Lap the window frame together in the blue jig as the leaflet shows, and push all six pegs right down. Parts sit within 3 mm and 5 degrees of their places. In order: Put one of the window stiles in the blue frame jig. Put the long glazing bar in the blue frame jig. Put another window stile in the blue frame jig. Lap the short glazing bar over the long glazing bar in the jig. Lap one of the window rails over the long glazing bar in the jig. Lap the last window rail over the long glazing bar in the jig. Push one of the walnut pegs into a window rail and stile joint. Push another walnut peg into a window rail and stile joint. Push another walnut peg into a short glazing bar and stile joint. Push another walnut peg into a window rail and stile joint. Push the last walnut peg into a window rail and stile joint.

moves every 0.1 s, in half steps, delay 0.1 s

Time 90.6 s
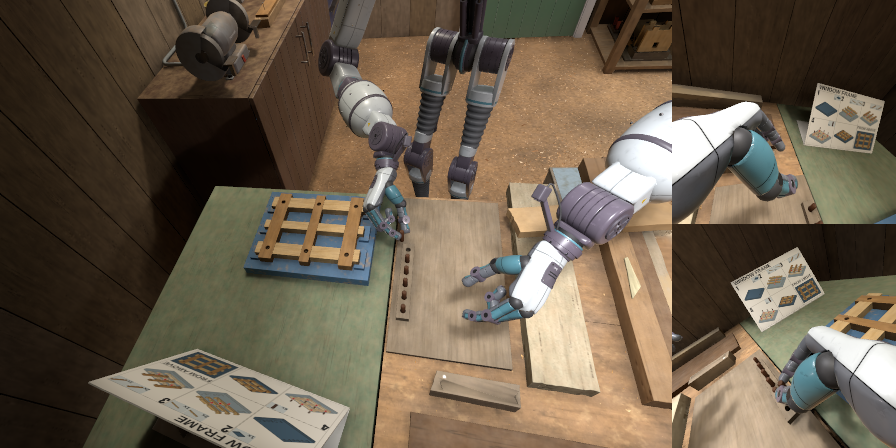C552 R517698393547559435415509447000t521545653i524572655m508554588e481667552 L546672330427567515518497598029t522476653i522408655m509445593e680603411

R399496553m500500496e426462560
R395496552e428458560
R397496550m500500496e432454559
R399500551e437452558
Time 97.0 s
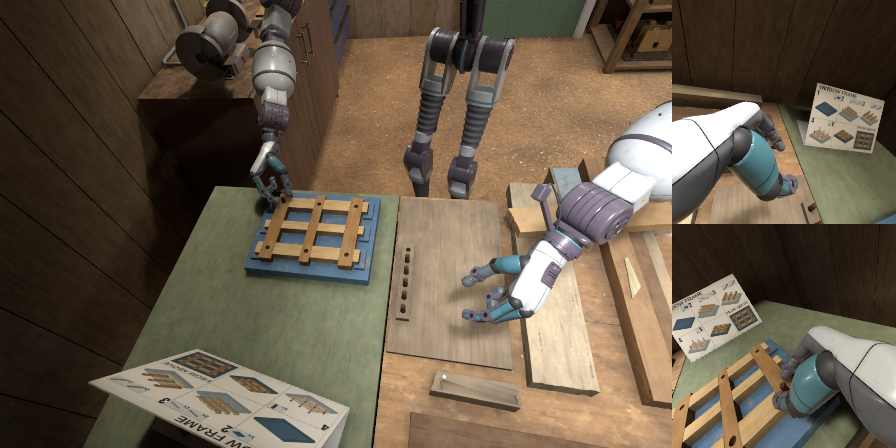C552 R433704437547561436415510447012t522535654i523581655m509554590e438626591 L546672330427567515518497598029t522476653i522408655m509445593e680603411

R567462469500510500500m500500502
R593484458500512500500e555576490
R599494449498514500500e565588475
R603504448498516500500e579596468
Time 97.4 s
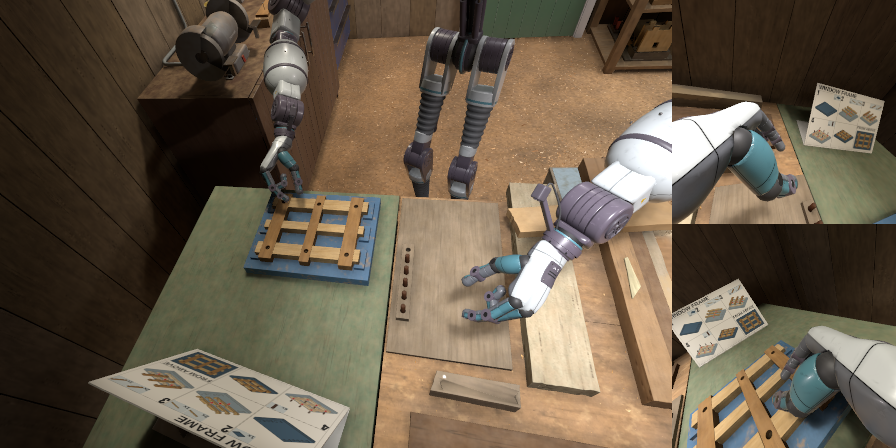C552 R446697431542561433412509453011t522536654i523581655m509554593e443633592 L546672330427567515518497598029t522476653i522408655m509445593e680603411

R605508448498516500500e588596463
R605506448498516500500e593592456
R605508448498516500500e598586451
R605508448498516500500e601582447
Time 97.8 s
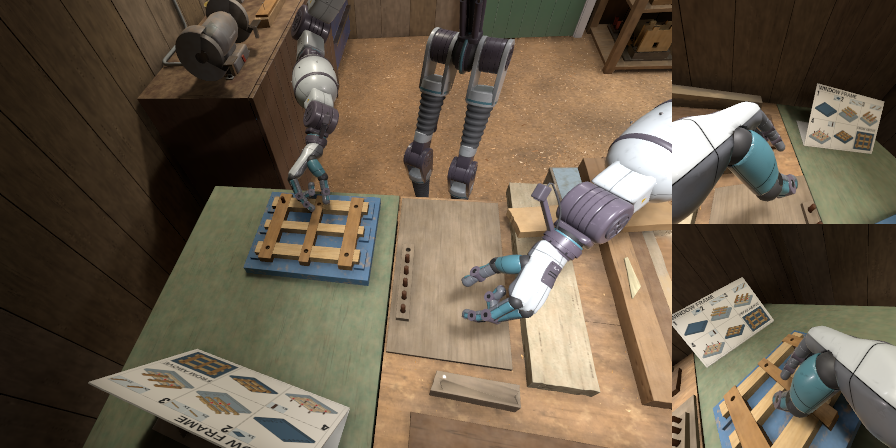C552 R466698420535560428408509463011t522536654i523581655m509554593e459651584 L546672330427567515518497598029t522476653i522408655m509445593e680603411

R605506446498516500500e606574442
R607508448500516500500e608568441
R607506446500516500500e611558437
R607508448500516500500e613552437
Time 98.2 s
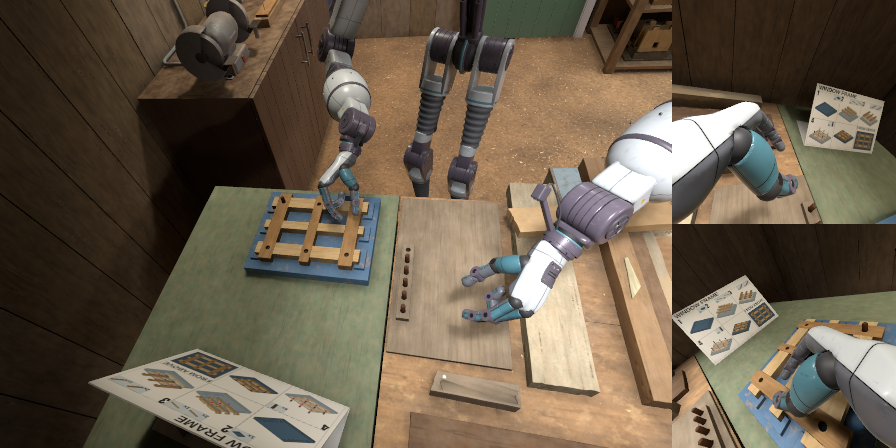C552 R487699409527559424404509473011t522536654i523581655m509554593e479666573 L546671330427567515518497598029t522476653i522408655m509445593e680603411

R605506446498516502500e615544436
R605508448498516502500e613534435
R603508448498516500500e612526435
R597516449498516500500e603518436
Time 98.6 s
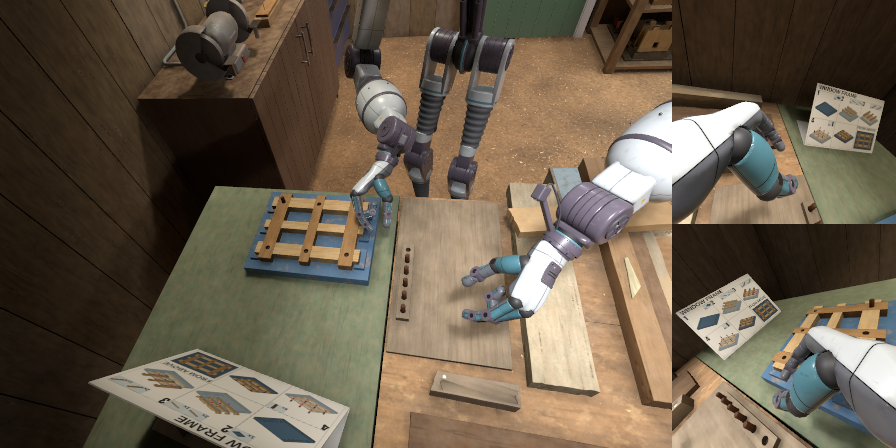C552 R507700398518558421402509484011t522536654i523581655m509554593e502675560 L546672330427567515518497598029t522476653i522408655m509445593e680603411

R586530453500514500500e592510442
R554540463e561504458
R525544476e529500475
R504538491
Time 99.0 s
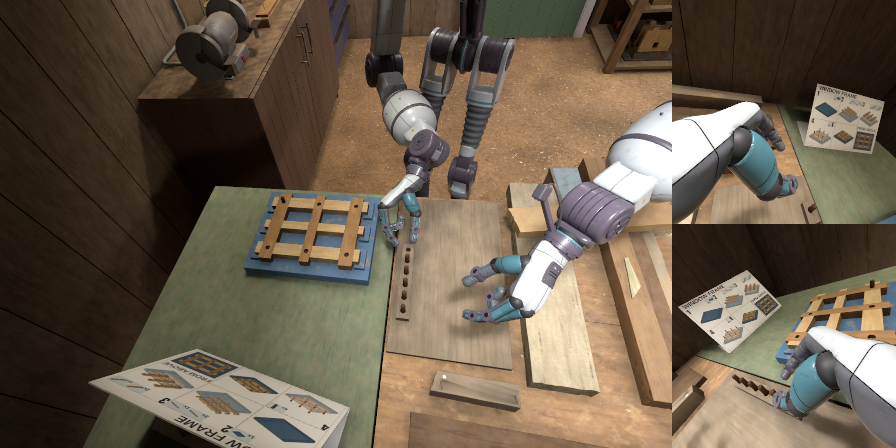C552 R521706389512558419401509491011t522536654i523581655m509554593e519677548 L546671330427567515518497598029t522476653i522408655m509445593e680603411

hold
R498500498
hold
hold
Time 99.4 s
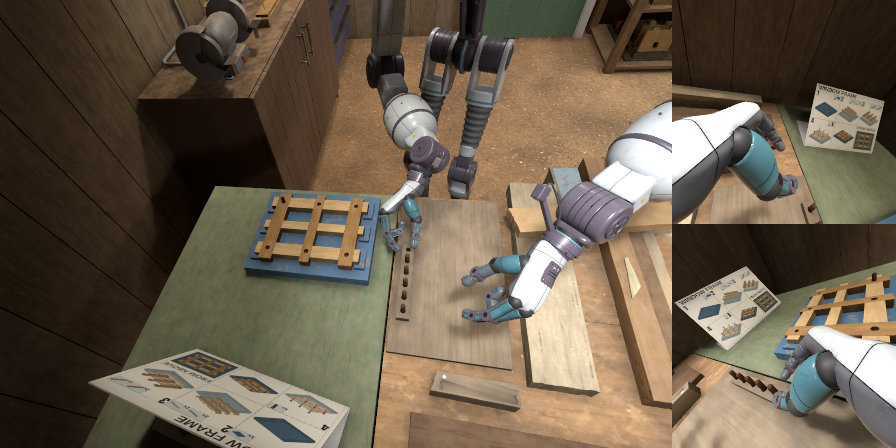C552 R521709388512558419401509491011t522536654i523581655m509554593e521677547 L546672330427567515518497598029t522476653i522408655m509445593e680603411

hold
R501502486
R501506474498502500500
R502508468
